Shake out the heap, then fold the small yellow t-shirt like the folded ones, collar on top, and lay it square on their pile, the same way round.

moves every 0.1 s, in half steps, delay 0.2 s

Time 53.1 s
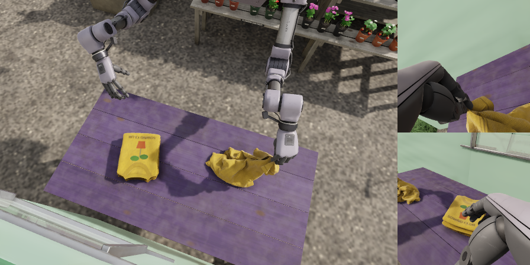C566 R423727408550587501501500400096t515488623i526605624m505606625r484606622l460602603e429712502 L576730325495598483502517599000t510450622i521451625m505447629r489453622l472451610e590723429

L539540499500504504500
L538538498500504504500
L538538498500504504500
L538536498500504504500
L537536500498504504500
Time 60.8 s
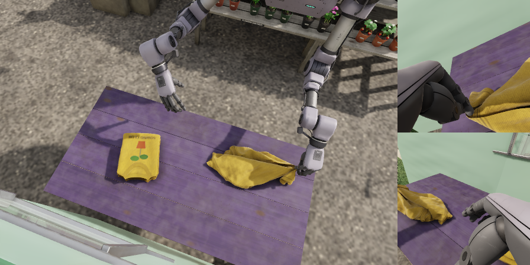C566 R484727393550587501501500400096t515488623i526605624m505606625r484606622l460602603e490712487 L610763325480597485513517598000t510448621i520461621m505445629r489453622l472451610e638732434

L488500503 B500505500
L490500502 B500504500
L494500500 B500504500
L496500500
B500502500
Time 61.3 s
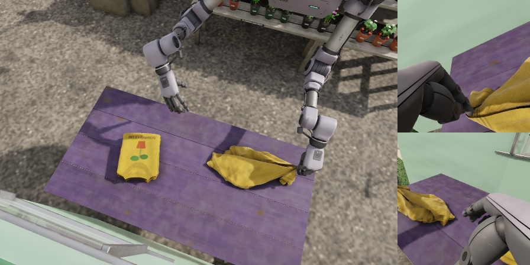C566 R488727392550587501501500400096t515488623i526605624m505606625r484606622l460602603e493712486 L610763325480597486513517598000t510448621i520461621m505445629r489453622l472451610e639731434

L497500501
hold
hold
hold
hold
hold
